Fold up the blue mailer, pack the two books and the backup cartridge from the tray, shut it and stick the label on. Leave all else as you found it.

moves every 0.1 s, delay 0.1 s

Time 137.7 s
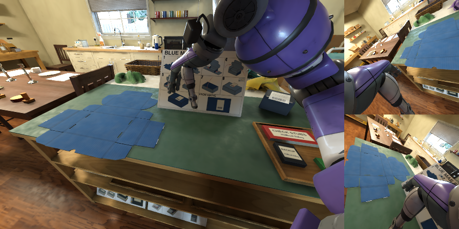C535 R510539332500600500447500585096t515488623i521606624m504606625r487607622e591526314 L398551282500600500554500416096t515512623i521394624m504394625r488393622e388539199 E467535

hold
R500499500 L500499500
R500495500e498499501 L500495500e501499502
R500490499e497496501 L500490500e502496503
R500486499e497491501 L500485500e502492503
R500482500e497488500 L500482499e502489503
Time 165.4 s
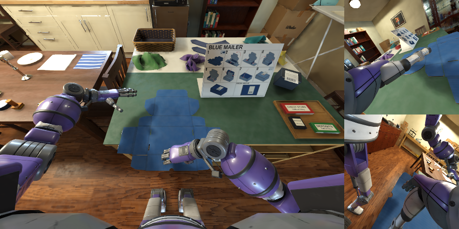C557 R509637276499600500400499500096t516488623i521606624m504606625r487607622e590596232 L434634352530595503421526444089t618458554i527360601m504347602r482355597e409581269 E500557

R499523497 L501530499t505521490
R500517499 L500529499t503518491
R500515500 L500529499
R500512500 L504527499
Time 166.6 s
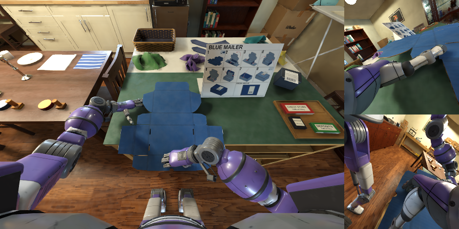C557 R509646275499600500400499501096t516488623i521606624m504607625r487607622e589596229 L449653351529596503421526444096t623482543i527360601m504347602r482355597e420588271 E500557

hold
hold
R501490503502500500500
R503480507505500500500
R507477517508500500500
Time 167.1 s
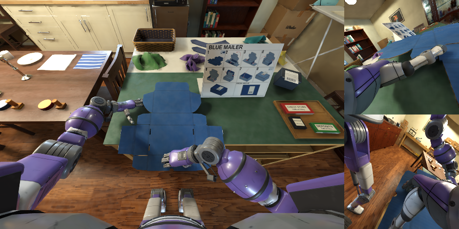C557 R509643276498600502400498501096t516488623i521606624m504607625r487607622e590596230 L449653351529596503421526444096t623482543i527360601m504347602r482355597e420588271 E500557

R511481528510500500500
R515486537510500501500e508495513
R517491542510500501500e507495515
R517494543510500501500e507495516
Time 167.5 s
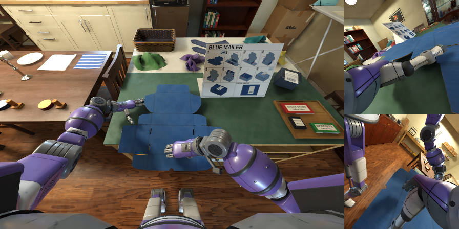C557 R514636289498599516400498501096t516488623i521606624m504606625r487607622e594593235 L449653351529596503421526444096t623482543i527360601m504347602r482355597e420588271 E500557

R516496541510500501500e506495514
R514505533510500501500
R511514525509500501500
R507518514506500500500
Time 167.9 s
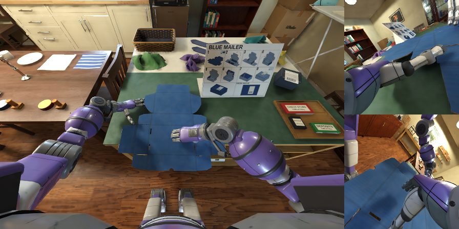C557 R521637305497595530400496500096t516488623i521606624m504606625r487607622e595592239 L449652351529596503421526444096t623482543i527360601m504347602r482355597e420588271 E500557

R503517507504500500500
R500516502
R500515500
R501513500t500502501 L500500500500501500500
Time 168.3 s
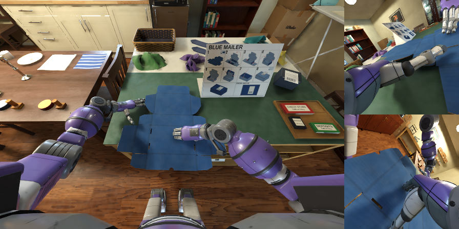C557 R522642309497594535400496500096t514485622i520605624m504606625r487607622e595593239 L449653351529596503421526444096t623482543i526360601m504347602r482355597e420588271 E500557

hold
R503512501t502504502 L501500502
Rt503505502i502501500
L503499502
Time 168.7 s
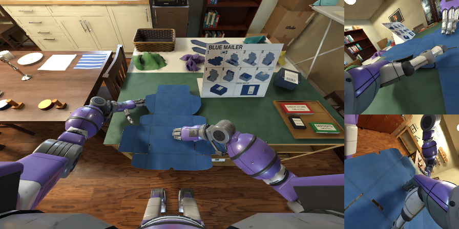C557 R522642309497594535400497501096t513485622i520606624m504606625r487607622e594593239 L449653351529596502421526444096t623482543i526360602m504347602r482355597e421588272 E500557

R503511501499500501500t504506502i503500500 L516499505500501500500
R504511502499501501500 L529498508500502500500
Rt505507503 L533497507m501499500
Ri504501500 L528495503501502500500m502499499
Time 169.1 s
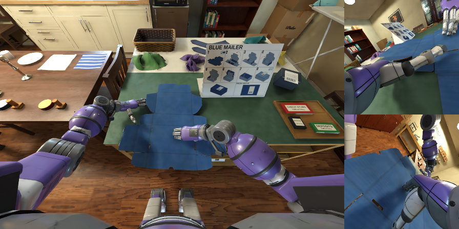C557 R522642309499593536400497503096t514484622i519605624m504606625r487607622e594593238 L458652353530595502420526445096t623482543i526360602m504347602r482355597e424589273 E500557

Rt504509503 L516491501501504501500
Rt504510503 L505485501502506502500
Ri505501500 L498478502504508502500m500499498
Rt505511503i506501500 L496473501505511502500
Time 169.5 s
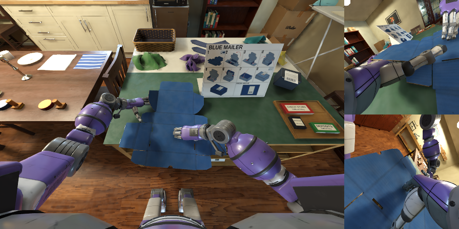C557 R522642310499593536400497504096t514485622i519606624m504606625r487607622e594593238 L461648353528596502417526451096t623482543i525361602m505349606r482355597e423588273 E500557

R501512497502498501500t505511504 L496468498506514502500e484489503
R501513496507498502500t505512504i506500500 L496465495506516502500
R501513495511498502500 L497465489505517502500
R502513495514498502500t505513504 L498467484504518501500
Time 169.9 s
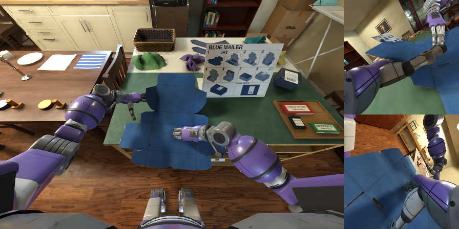C557 R522642309499590543400497504096t514485622i520607624m504606625r487607622e595593234 L459635351526597505408526471096t623482543i525361603m505350606r482355597e416584273 E500557

R501513494516497502500i506498501 L498471479502519500500
R501513495517497501500 L499477476500518499500
R501513496516497501500t507512504 L499483470500514500500
R501513497513497502500t508512504i505495502 L499490464499508500500
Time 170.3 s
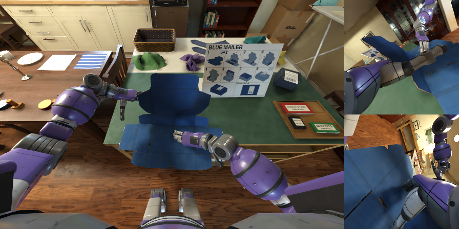C557 R523642308498577564400496502096t512487623i521609623m504606625r487607622e595592223 L458623341526596501404526496096t623482543i525361602m505350606r482355597e410581271 E500557

R500512497509497501500t509512504 L499496459
R500512498505497500500t511511504i506494503 L499501458
R500511499502498500500t512511504i506493503 L499506460
Rt513511504i507492503 L499510463
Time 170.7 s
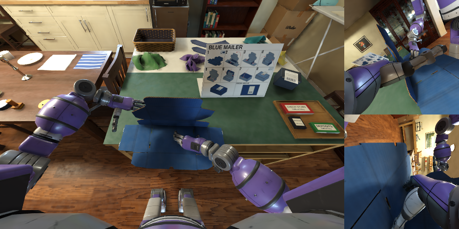C557 R522642308496567574400495499096t511488623i520609623m504606625r487607622e595591221 L458622324526597500403526500096t623482543i525360601m505350606r482355597e402582256 E500557

Rt514511503 L499514467
Rt515511503i507491503 L499516470
Rt516511503 L499515477
Rt516512503i506490503 L500514483
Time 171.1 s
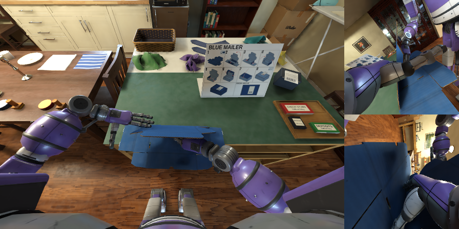C557 R523642308496566575400495499096t511487622i521609623m504606625r487607622e596591221 L457627310526596500404526500096t623482543i525359600m505350606r482355597e398582244 E500557

Rt517512504 L500509491
Ri506489504 L500502499
Rt518513503i506488504 L500492512
R501511499497499500500t519512503i506488504 L501484525
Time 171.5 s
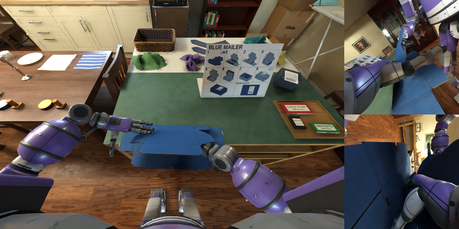C557 R522642308495566575400495499096t512487623i521608623m504606625r487607622e596591221 L457630307527596499404527500096t623482543i525359600m505350606r482355597e398582243 E500557

R501511500494499500500t519513503i506488504 L501481537
R501511500491500500500t519513503i506488504 L502483544
R501511501486500500500t520514503i505487504e498503512 L502488547
R500511501482500500500e498504517 L502493546
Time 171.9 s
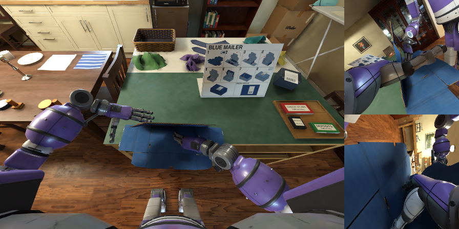C557 R522642309496572569400495499096t512487622i522607624m504606625r487607622e595591223 L458622325527596499404527500096t623482543i526359600m505350606r482355597e404582259 E500557

R500510502480500499500t521514503 L502499545
R501511502479501499500 L501506541501499500500
R501512502479501500500i504487504 L497517534501494501500
R501512501480501500500t521515503i503487504 L494527524501488501500
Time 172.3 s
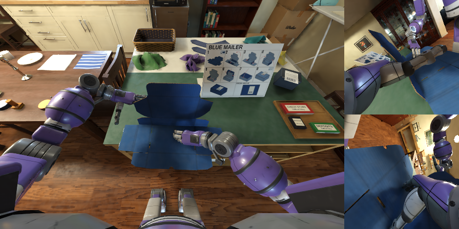C557 R522642309497586551400496501096t514487622i524607624m504606625r487607622e595592233 L458623340527596499404527499096t623482543i526359600m505350606r482355597e412581273 E500557

R501513500480501499500i502487504 L490532515501485500500
R501513500480501500500i501487504 L485533508501486500500
R501513500481501500500t521516503 L479533498500491501500
R502513499482501500500t520517504i500488503 L474534488500495501500
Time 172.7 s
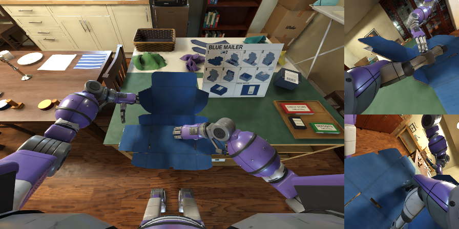C557 R522642310498596528400497502096t515486622i525605625m504606625r487607622e593593244 L453636346526596504405527481096t623482543i527359600m505350606r482355597e414584271 E500557

R502513497488501500500 L469532479
R502513496i499490503 L469529474501501500500
Ri499493502 L481517483
Rt516517504i498493502 L493507494
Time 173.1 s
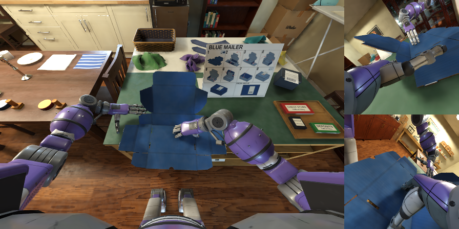C557 R522642311498599516400498502096t518487623i524602625m504606625r487607622e592593248 L441649337526596505406527480096t623482543i527359600m505350606r482355597e412586265 E500557

Rt515517504i498494502 L499501500
Ri497494501
Rt514516503i497495501 L501499498500501501500
Rt513516503i497495501 L505496487500505500500
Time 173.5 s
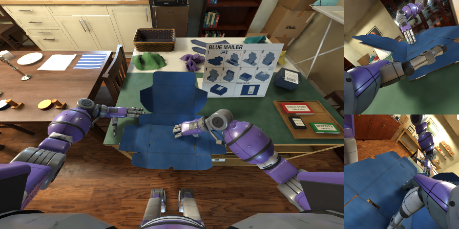C557 R522642311498599516400498502096t518488623i523602625m504607625r487607622e592593248 L440649336526596505406527480096t623482543i527359600m505350606r482355597e411586264 E500557

Rt513516503i497497501 L509494475499508500500e488499482
Rt512516503i497498501m501499501 L512494469500508500500
Ri498499500 L513495468500507500500
Rt511516503i498499500m501498501 L516496471500506499500
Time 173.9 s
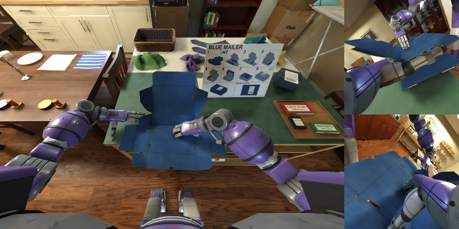C557 R522642311499599516400498502096t518488623i521602625m503607625r487607622e592593248 L444647326526597503404526490096t623482543i525359600m505350606r482355597e406586255 E500557

Ri499500500 L520495476500504499500
Ri499501500 L524496482
Rt510516504i499502500m502497501 L521497487499501500500
L498497487499501500500
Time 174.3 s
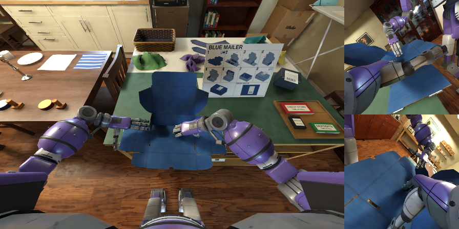C557 R522642311499599516400498502096t517488623i520603625m503608625r487607622e592593248 L452645316526597502404526494096t623482543i527358600m504350607r482355597e405587248 E500557

Ri500501500 L471495486
Rt509514503i500502499 L459491481500497499500
Ri500502499m502496501 L461488476500493499500
Rt508514503i500502499m502495501 L469486476501489496500
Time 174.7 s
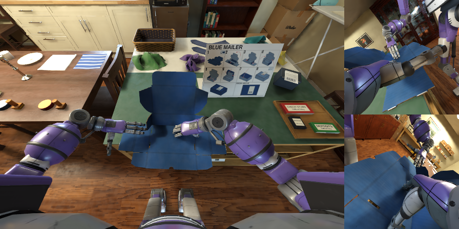C557 R522642311499599516400498503096t517489623i520604625m504608625r487607622e592593247 L441642309526596502404527491096t623482543i527358599m504350606r482355597e397581238 E500557

Rt508514503 L478485480502487493500
Rt508514503i500502500 L487486485502487490500
Rt507514503 L493487489503489488500
Ri501501500m501494502 L496488491503489487500
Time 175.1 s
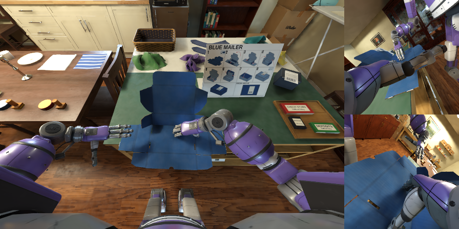C557 R522642311499599516400499503096t517488623i520606624m504608625r487607622e592593248 L433636301536593510411537476096t623482543i527358599m504350606r482355597e394577224 E500557

L496489492503489488500
Rt506514504 L498494495502493493500e504500485
hold
Rm502493501
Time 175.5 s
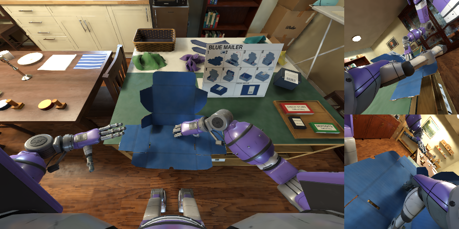C557 R522642311499599516400498503096t516488623i521607624m504608625r487607622e592593248 L432632298546587519420550467096t623482543i527358599m504350606r482355597e396577217 E500557

Ri501499500
Rt506513504m502493502
hold
L500500501t500502504i499500500
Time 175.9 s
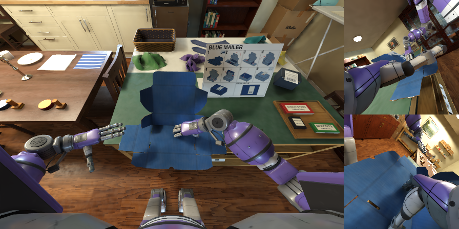C557 R522642311498599516400498503096t516488623i521606624m504607625r487607622e592593247 L432632298546587519420550467096t623482543i527358599m504350606r482355597e396577217 E500557

Rt505513504i500499501m502493502 Lt490514528i498508508m500502501r500502503
Lt468525553i496521517m500518512r502509510
Rt505513503 Lt439527565i496530521m500534517r503518516
Ri499499500m502492502 Lt413518552i497521513m500537514r504524517
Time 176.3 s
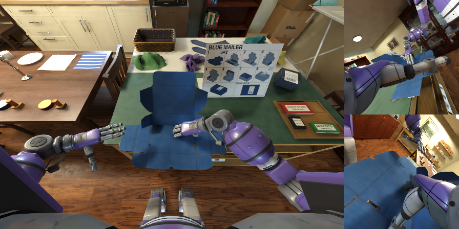C557 R522642310498599516400498503096t516488623i522606624m504607625r487607622e592593247 L432632298546587519420550467096t605501582i524374613m504360615r483360603e396577217 E500557

Lt425507529i498515507m499523507r503528515
Rt505513503 Lt454500510m499512502r502519508
Lr501512504
Lt492499500m500503500
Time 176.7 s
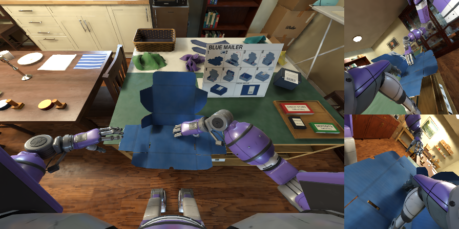C557 R522642310499599516400498503096t516487623i521605624m504607625r487607622e592593247 L432632298546587519420550467096t521513623i521396625m504392626r487390621e396577217 E500557

hold
Ri500499500m503492502
Rt504514504i500498501
Ri500497501
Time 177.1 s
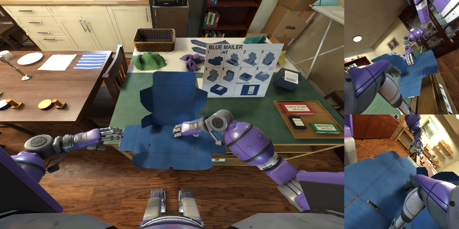C557 R522642311499599516400498504096t516487623i521605624m504607625r487607622e592593247 L432632298546587519420550467096t516512623i521397625m504394626r487393621e396577217 E500557

Ri500496501
Ri500495501m503491502
hold
Ri500495501
hold
Rt503514503i500494502m502492501
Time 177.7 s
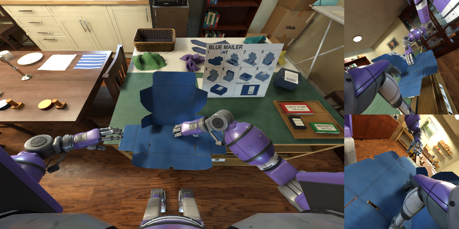C557 R522642311498599516400497504096t516488623i521602625m504606626r487607622e592593247 L432632298546587519420550467096t516512623i521397625m504394626r487393621e396577217 E500557

Ri500493502
Ri500492502
Ri501491502
Ri501491502m502493501
Rt504515504i501490502
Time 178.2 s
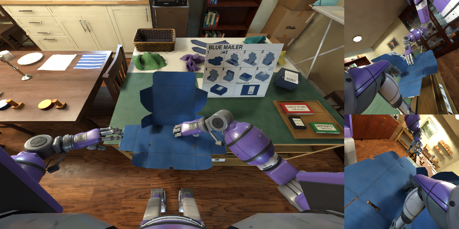C557 R522642310498599516400497504096t515487622i520601625m505605625r487607622e592593247 L432632298546587519420550467096t516512623i521397625m504394626r487393621e396577217 E500557

Rm502494501
Rt504516504
Ri502489502m501495501
Rm501496501
hold
Ri502489503m501497501
Rt504517504m500497501
Rm500498501
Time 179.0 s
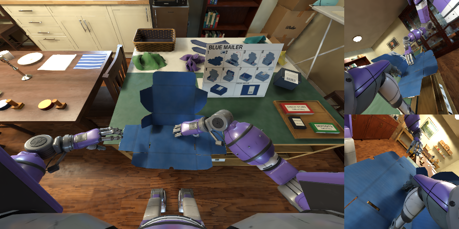C557 R522642310498599516400497504096t515487623i520601626m505604625r487607622e592593247 L432632298546587519420550467096t516512623i521397625m504394626r487393621e396577217 E500557

Ri502491502
Rm500498501
hold
Ri502492502m499499501
hold
Rt504517505
Ri502493501m499500500
Rt504515504
hold
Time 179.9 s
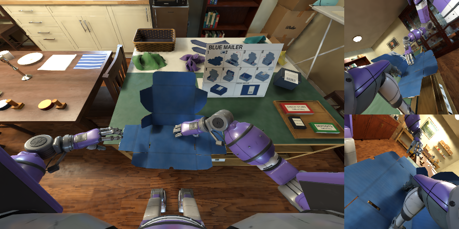C557 R522642310498599516400497503096t515489623i521601626m504605626r487607622e592593247 L432632298546587519420550467096t516512623i521397625m504394626r487393621e396577217 E500557

hold
Ri502490503m499500501
Ri502489503
Ri502490502
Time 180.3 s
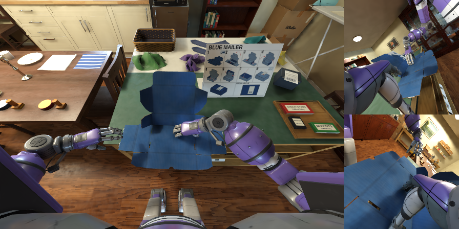C557 R522642310498599516400497504096t515489623i521601626m504605626r487607622e592593247 L432632298546587519420550467096t516512623i521397625m504394626r487393621e396577217 E500557

Rm499501500 L507499496501500498500t499490502i500504501m500504500r500506500
Rt504513504i502492502 L524494486503498494500i500509501m500510500r500511500
Ri502491502 L540491476505497490500t500491501i500510500m500511500r500513500
L547489472505497489500t500495500m500510500r500506500
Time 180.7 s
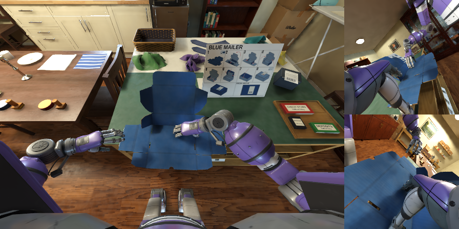C557 R522642310497599516400497503096t515489623i521601626m504606626r487607622e592593247 L442629293553582523425558467083t515503625i521407628m504402626r487403621e401579209 E500557

Rt504512503 L546489473506497489500t500497500m500505500r500504500e527505464
L545489473506497488500t500497500i500498499e529504466
Rt504512503m501500500 L546490473505497488500t500497500i500499500e533504467
Rt504512503 L548490472505497488500t500499500e536503468
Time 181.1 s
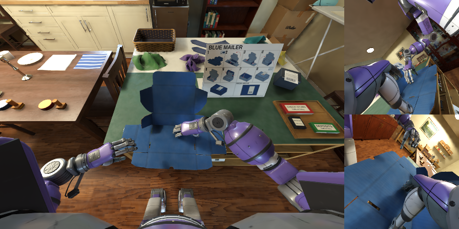C557 R522642310498599516400497504096t515488623i521600626m504606626r487607622e592593247 L462624281564570532437572469077t515499625i521407626m504407626r487407621e413581194 E500557

Ri502491502 L547490473506497488500t500498500i500502500m500501500e536501471
L547492473506497488500t500501500i500500499e539500473
L542501477505498490500
L528521487503499493500t500501500i500499500
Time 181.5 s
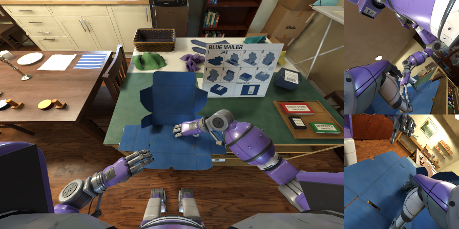C557 R522641310498599516400497504096t515488623i521601626m504606626r487607622e592593247 L481621269572556541451583473076t515499625i521408625m504408626r487407621e429581183 E500557

L514538497501499496500
L505544505
L502539512
Rt505512503 L501521522
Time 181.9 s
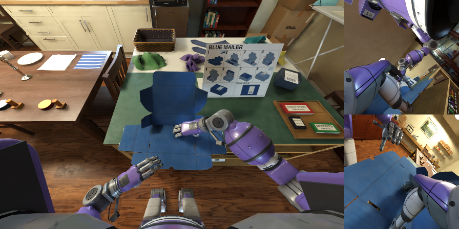C557 R522641310498599516400497504096t515488623i521601626m504606626r487607622e592593247 L485637270574552542455585474076t515499625i521408625m504408626r487407621e436590189 E500557

L501506525
L500500516
Lt499499500
Lt497498500
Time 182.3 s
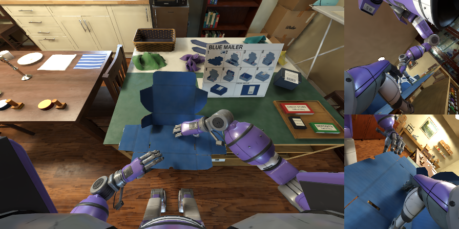C557 R522641310498599516400497504096t515488623i521601626m504606626r487607622e592593247 L485639277574553542454585473078t518501624i521408625m504408626r487407621e436593194 E500557

Lt496497500
Rt504511503
Lt495497500
hold
Lt494497500
hold
Lt494497500
Ri502491502
L500495503500500501500t495497500
